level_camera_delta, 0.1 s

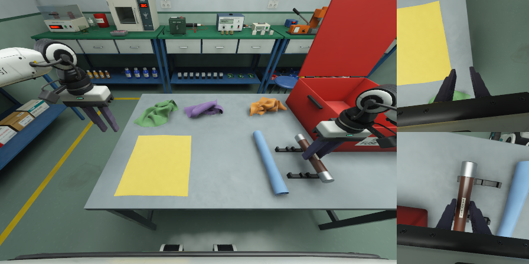R 440 444 274, 0 100 0, -100 0 0, 34. L -346 373 356, 0 100 0, -100 0 0, 36. Base. Head 0 48. Camera 1299, 0 74 67, 100 0 0

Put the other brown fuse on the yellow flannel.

R499480499500500500486 L500500500 B500500500
